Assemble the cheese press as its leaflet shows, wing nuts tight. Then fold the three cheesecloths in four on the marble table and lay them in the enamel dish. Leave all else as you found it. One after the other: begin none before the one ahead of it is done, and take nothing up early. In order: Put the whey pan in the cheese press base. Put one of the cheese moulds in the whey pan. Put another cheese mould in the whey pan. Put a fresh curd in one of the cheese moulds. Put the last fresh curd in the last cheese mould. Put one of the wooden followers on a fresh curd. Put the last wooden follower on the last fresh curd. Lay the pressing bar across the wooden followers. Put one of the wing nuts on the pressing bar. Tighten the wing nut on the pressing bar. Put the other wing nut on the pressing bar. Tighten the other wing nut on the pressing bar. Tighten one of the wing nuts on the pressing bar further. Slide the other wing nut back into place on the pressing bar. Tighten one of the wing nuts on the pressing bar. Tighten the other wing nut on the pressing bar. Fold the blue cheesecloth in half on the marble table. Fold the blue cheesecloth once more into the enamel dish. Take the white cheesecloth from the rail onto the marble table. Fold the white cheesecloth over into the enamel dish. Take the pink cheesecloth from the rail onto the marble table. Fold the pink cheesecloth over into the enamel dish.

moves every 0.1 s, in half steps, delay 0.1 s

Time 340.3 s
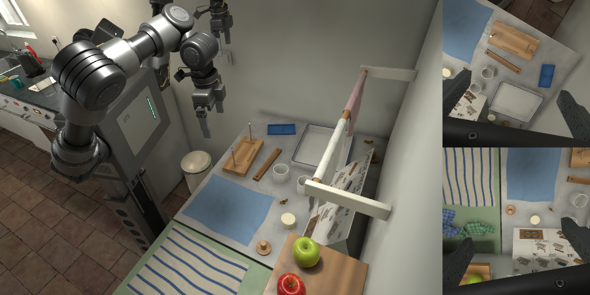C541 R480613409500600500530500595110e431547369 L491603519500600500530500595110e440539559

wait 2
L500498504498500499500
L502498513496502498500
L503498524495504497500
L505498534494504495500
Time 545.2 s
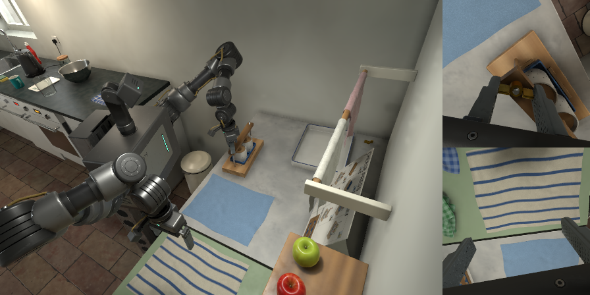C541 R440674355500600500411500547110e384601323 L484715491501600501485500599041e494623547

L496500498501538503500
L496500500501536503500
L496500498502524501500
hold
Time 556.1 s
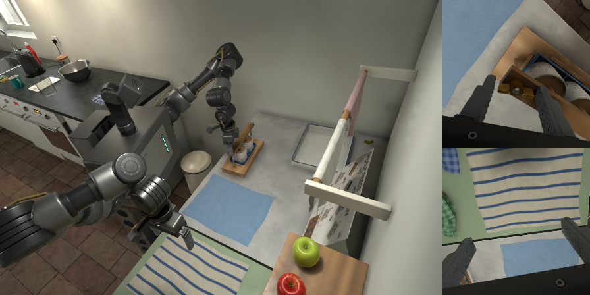C541 R440674354500600500411500547110e384601323 L484715491501600501513499599058e494624547

L500502500500476500500
L502502501500436500500
L500500500500402500500e497492501
L500498500500388500500
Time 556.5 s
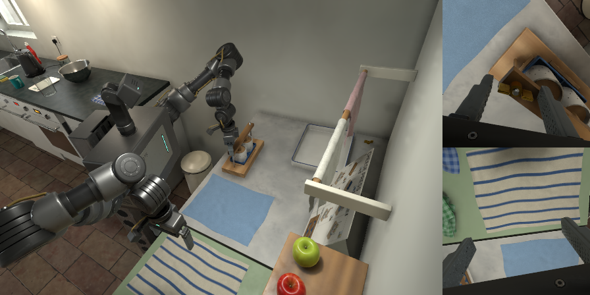C541 R440674354500600500411500547110e384601323 L484715491500600501485499599058e494624547

L500498500501386498500
L500500500501386498500e498494499
L500500500499386497500
L500500500498388499500e495492502
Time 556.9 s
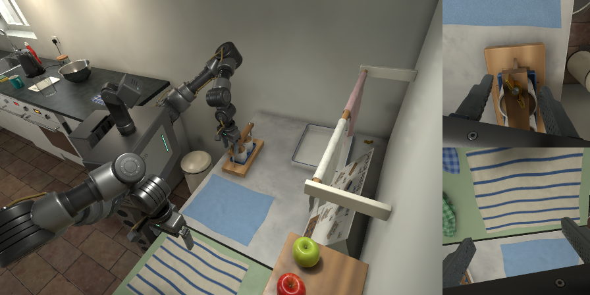C541 R440674354500600500411500547110e384601323 L484715491500600501425499566058e494623546

L499500502498388499500
L499500502500388500500
L500500500501388498500e497492496
L501500498501386498500
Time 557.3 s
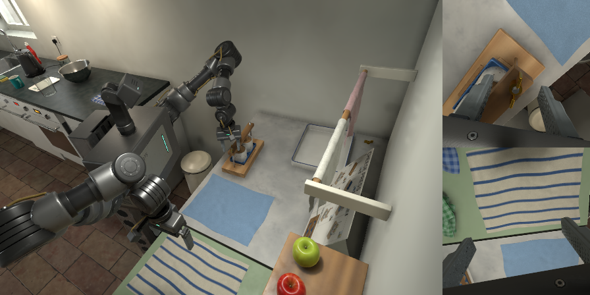C541 R440674354500600500411500547110e384601323 L484715491500600501401500484058e493621546

L500500500501388498500
L498500499500388500500e496492498
L499500502500388500500
L500500500499388497500
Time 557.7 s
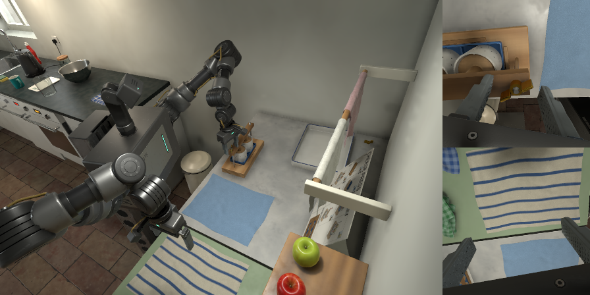C541 R440674354500600500411500547110e384601323 L484715491500600501434501425058e492620546

L500500500501410498500
L500500500500452500500
hold
L500500500500498500500
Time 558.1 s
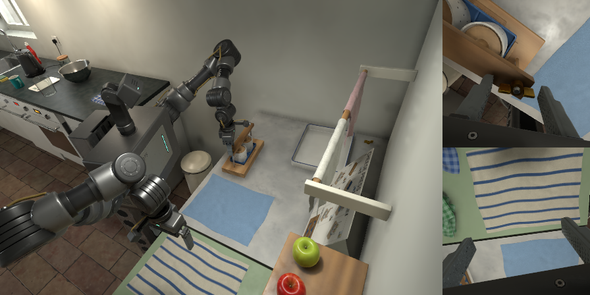C541 R440674354500600500411500547110e384601323 L484715491500600501487501401058e492620546

hold
hold
L502500501500500500491
L503500499500500500485
hold
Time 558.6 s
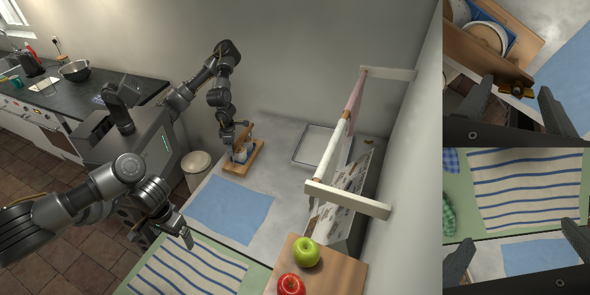C541 R440674354500600500411500547110e384601323 L484715491500600501488501401058e492620546

hold
hold
L500500500500500500492
hold
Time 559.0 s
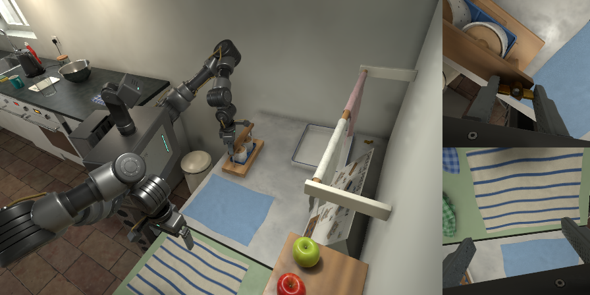C541 R440674354500600500411500547110e384601323 L484715491500600501488501401042e492620545

hold
hold
L500500500500520500500e497494501
L500500500500540500500
L500500500500550500500
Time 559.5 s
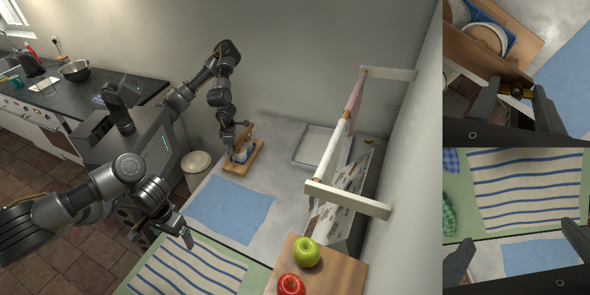C541 R440674354500600500411500547110e384601323 L484715491500600501480501402041e492619545

L500500500500550500500
L500500500500550500500
L500500500500548500500
L502500501500532500500
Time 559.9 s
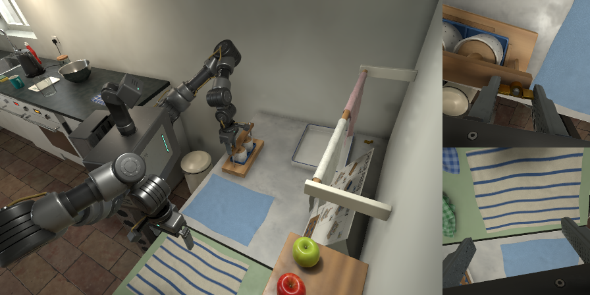C541 R440674354500600500411500547110e384601323 L484715491500600501448501415041e493620545

hold
hold
hold
L502500501499518502500e497494501
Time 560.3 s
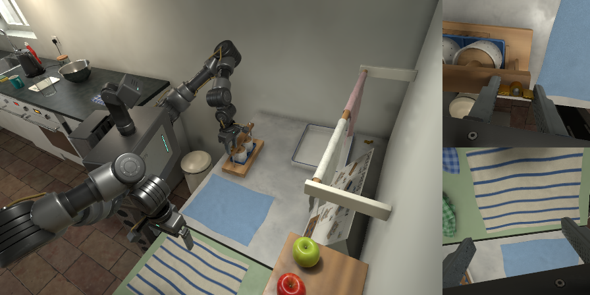C541 R440674354500600500411500547110e384601323 L484715491501600501439501421041e493621546

L502500501499538502500
L501498503500548500500
L501498503500550500500
L501498503500550500500
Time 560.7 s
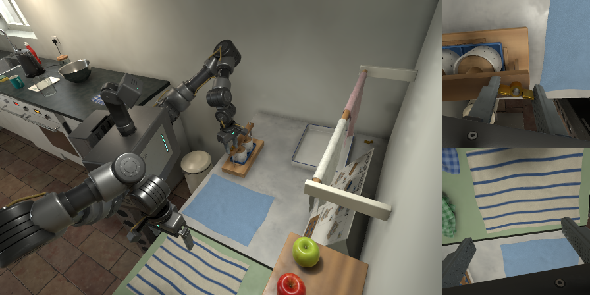C541 R440674354500600500411500547110e384601323 L484715491500600501421501438041e493620546

L501498503500546500500
L501498503500530500500
hold
hold
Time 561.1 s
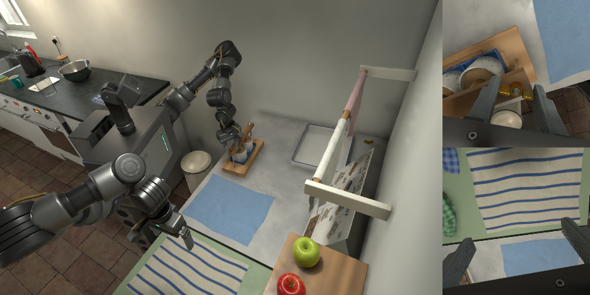C541 R440674354500600500411500547110e384601323 L484715491501600501408501461041e493621546

hold
L501498503500518500500
L501498503502538501500
L501498503501548503500e497498501
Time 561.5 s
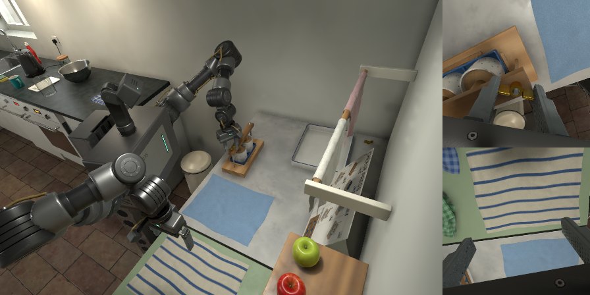C541 R440674354500600500411500547110e384601323 L484715491501600501405501469041e493621546

L501498503501550503500
L501498503500550500500
L501498503500546500500
L501498503500530500500
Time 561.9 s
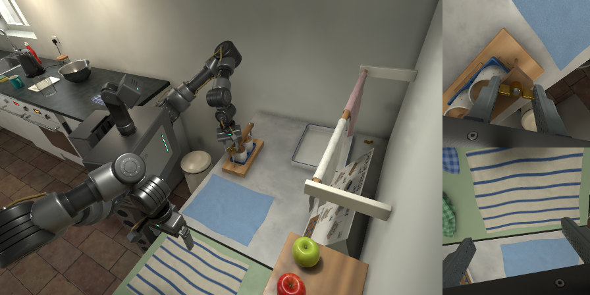C541 R440674354500600500411500547110e384601323 L484715491500600501400500503041e493622546

hold
hold
hold
L502498501500518500500
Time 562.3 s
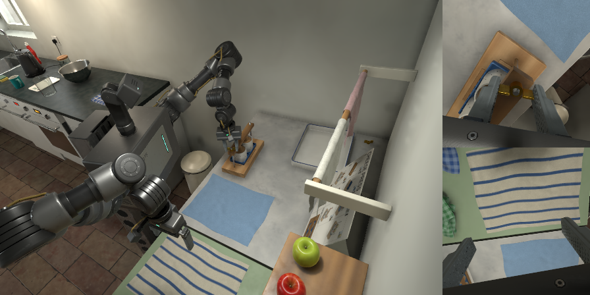C541 R440674354500600500411500547110e384601323 L484715491501600501401500513041e493622546

L502498501500538500500
L502498501499550502500e497498501
L504498502501550503500
L504498502502550501500
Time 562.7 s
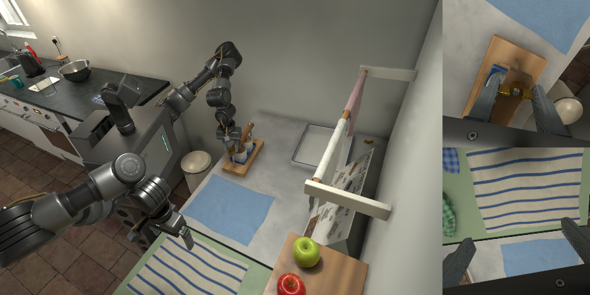C541 R440674354500600500411500547110e384601323 L484715491500600500407500537041e493622546

L501498503502546501500
L501498503502530501500
hold
hold
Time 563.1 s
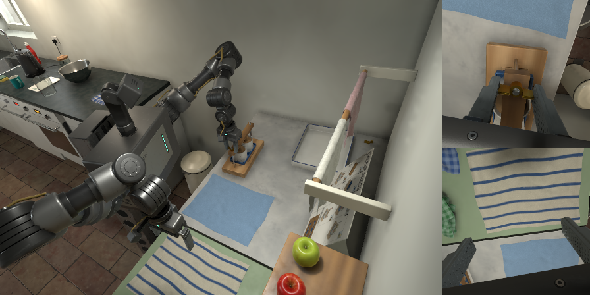C541 R440674354500600500411500547110e384601323 L484715490500600501420500560041e494622546

hold
L501498503500520500500
L501498503500538500500
L501498503502548501500
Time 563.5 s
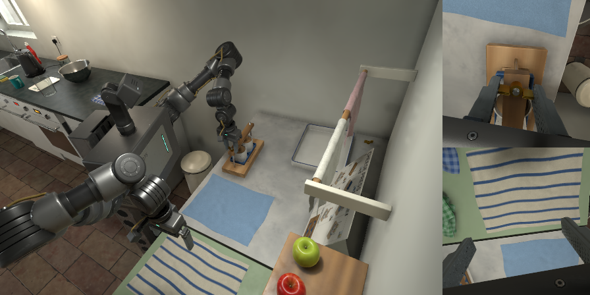C541 R440674354500600500411500547110e384601323 L484715490501600501426500567041e494623546

L501498503502550501500e501498503
L501498503502550501500
L501498503502546501500
L501498503502530501500
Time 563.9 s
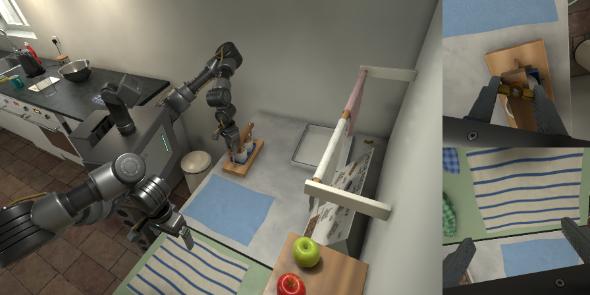C541 R440674354500600500411500547110e384601323 L484715490501600500452500588041e494623546

hold
hold
hold
L501498503502518501500
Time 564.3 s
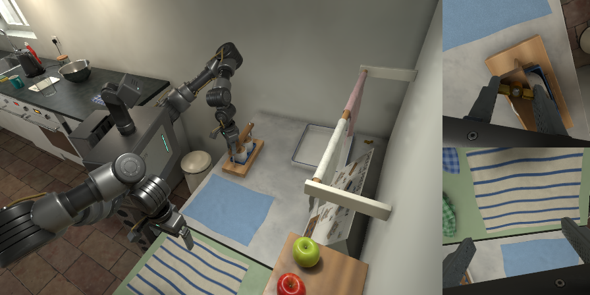C541 R440674354500600500411500547110e384601323 L484715490501600500461500592041e494624546

L501498503502538501500e499496502
L501498503501550503500
L501498503502550501500
L501498503502550501500
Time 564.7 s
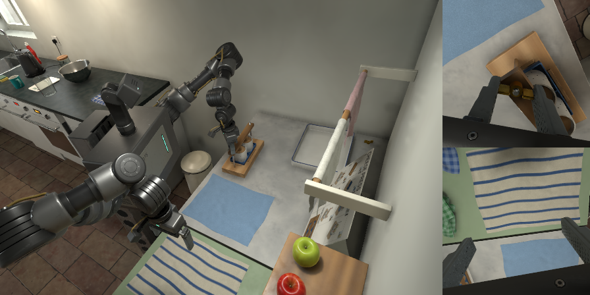C541 R440674354500600500411500547110e384601323 L484715491500600500481500598041e494624547

L502498501502546501500
L502498501502530501500e499494497
hold
hold
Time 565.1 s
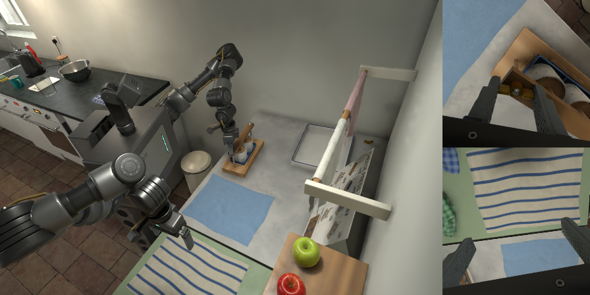C541 R440674354500600500411500547110e384601323 L484715491500600500512500599041e494624547

hold
L502498501500500500517
hold
hold
hold
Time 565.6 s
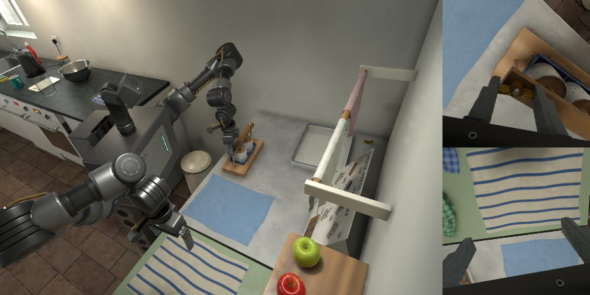C541 R440674354500600500411500547110e384601323 L484715491500600500513500599053e494624547

hold
hold
L499500502500476500500
L499500502501434498500
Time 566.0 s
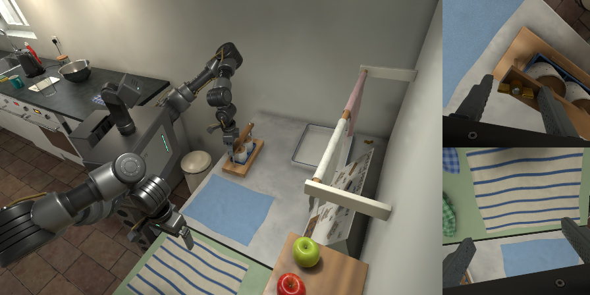C541 R440674354500600500411500547110e384601323 L484715491500600500508500600058e494624547

L500500500501400498500e498492495
L500500500500388500500
L500500500500386500500
L500500500500386500500e496494498
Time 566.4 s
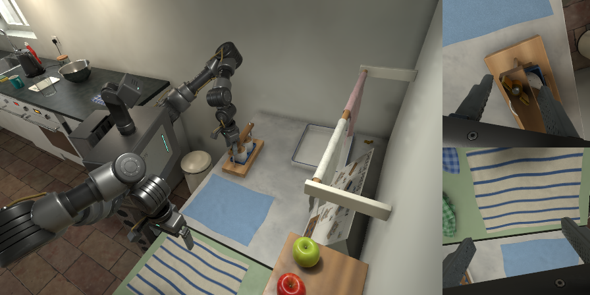C541 R440674354500600500411500547110e384601323 L484715491500600501440499580058e494623547

L500500500501388498500
L500498500501388498500
L498498499500386500500e496494498
L500500500498388499500
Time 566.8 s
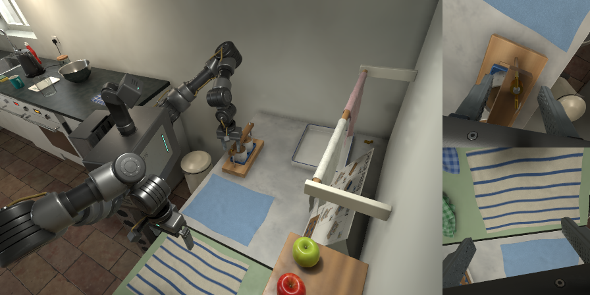C541 R440674354500600500411500547110e384601323 L484715491500600501401500513058e493622546

L500500500499388497500
L499500502501388498500e497492496
L500500500501386498500
L500500500500386500500
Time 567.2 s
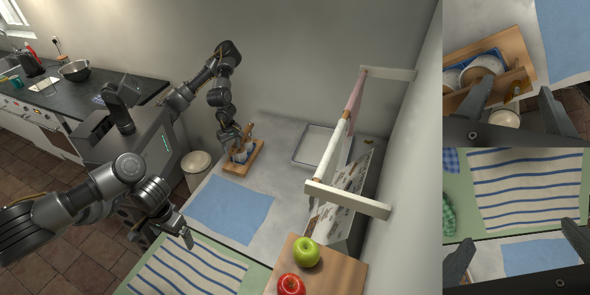C541 R440674354500600500411500547110e384601323 L484715491500600501420501440058e493620546

L498500499500386500500e496492500
L500500500500388500500
L500500500501412498500
L500498500501454498500
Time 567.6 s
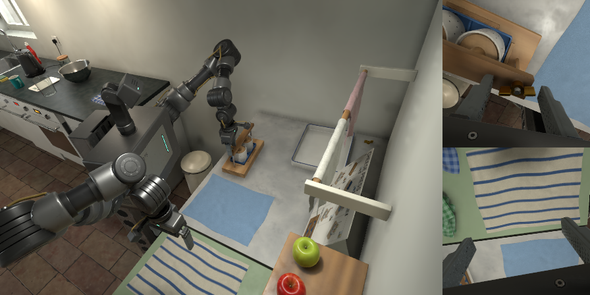C541 R440674354500600500411500547110e384601323 L484715491500600501481501402058e492620545

L500498500500486500500
hold
hold
hold
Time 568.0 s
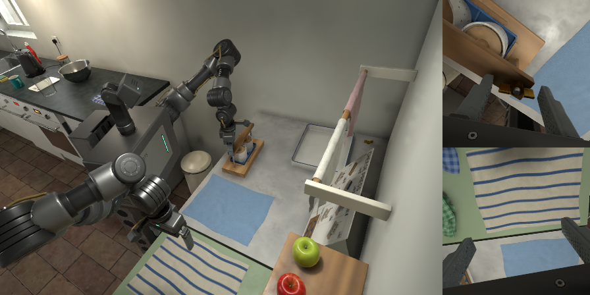C541 R440674354500600500411500547110e384601323 L484715491500600501488501401058e492619546

hold
L501502498500500500491
L503504499500500500485
hold
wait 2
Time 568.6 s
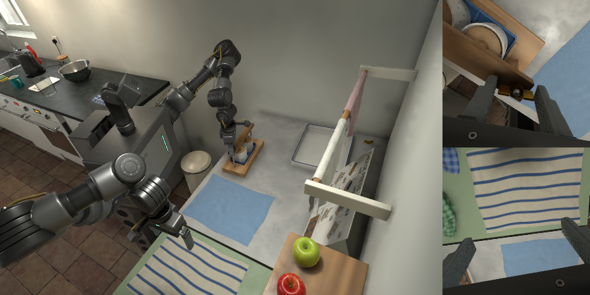C541 R440674354500600500411500547110e384601323 L485715491500600501488501401043e492620545

L500500500501500498491
hold
L499500502500500500500
hold
